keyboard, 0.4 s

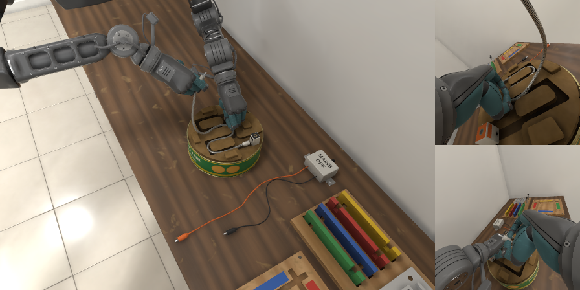R -25 580 657, 57 69 44, 60 1 -80, 0, tips 18 37 105, 19 57 107, 7 45 63, -10 43 55. L 61 746 642, 9 97 -23, -37 24 90, 0, tips 17 -40 106, 19 -50 107, 7 -45 63, -10 -43 55. Base. Camera 826, 2 79 61, 100 -3 0

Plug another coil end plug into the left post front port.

R> a2 f9 w12 i1 e3 l2
